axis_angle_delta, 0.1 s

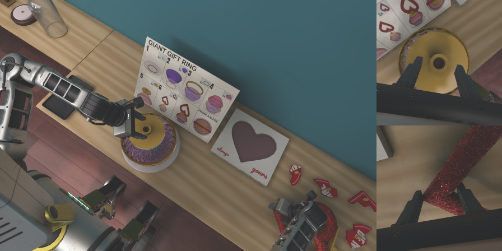R 463 -572 851, 0 2 -100, 2 -100 -2, 61. L 395 22 1023, 30 -35 -88, -76 -65 0, 60. Base. Camera 242 -219 1741, 33 15 -93, 56 -83 6

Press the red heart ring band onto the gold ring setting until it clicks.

right position: -0.2 2.5 4.5; rotation: 0.99 0.09 0.10 4.4; gripper: 5.9
left position: -1.1 1.6 3.7; rotation: -0.85 -0.24 -0.48 2.0; gripper: 9.0
